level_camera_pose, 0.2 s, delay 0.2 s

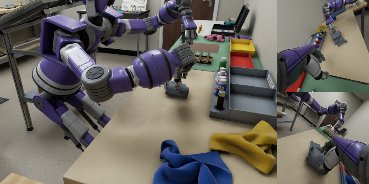R 165 388 864, 5 97 25, 19 -25 95, 37, tips 15 22 124, 24 74 125, 7 74 125, -10 40 65. L 258 302 1211, 0 100 0, -27 0 96, 42, tips 15 -18 124, 24 -75 125, 6 -76 125, -10 -40 66. Base. Camera 455, 0 45 89, 100 0 0
R541597466505597525519475595037t500500500i500500500m500500500r500500500 L565576553500600500473500596042t500500500i500500500m500500500r500500500 B500500500

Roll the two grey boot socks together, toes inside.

R541605466505597526519474595041t500496500i499501500m500501501r500500501 Lt500501500
